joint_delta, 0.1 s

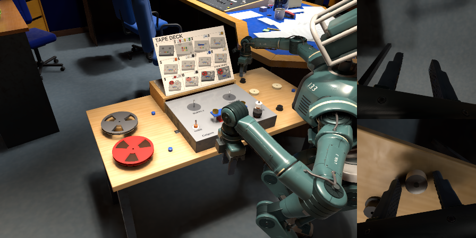R joints 83 72 -93 57 -87 81 -1, 445 -613 17, 0 0 -100, -24 -97 0, 50. L joints 78 84 -57 115 -82 109 -114, 350 399 179, 0 0 -100, -55 83 0, 41. Torso joints 269. Base. Camera 274 1056 838, 28 -76 -59, -94 -34 -2

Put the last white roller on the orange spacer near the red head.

R500500500500500500500460 B500500500
